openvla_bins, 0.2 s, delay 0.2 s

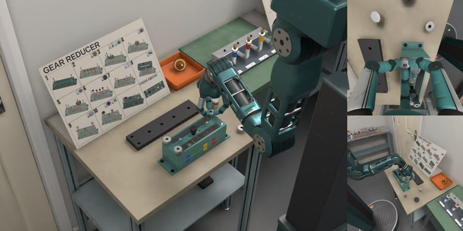R 123 -17 1628, 1 70 71, 21 69 -69, 18, tips 0 -19 150, 15 9 150, -14 8 149. Base. Camera 1243, -1 -71 -71

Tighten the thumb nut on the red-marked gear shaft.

128 128 128 128 128 128 13 128 130 127 123 126 126 132 126 126 128 128 128
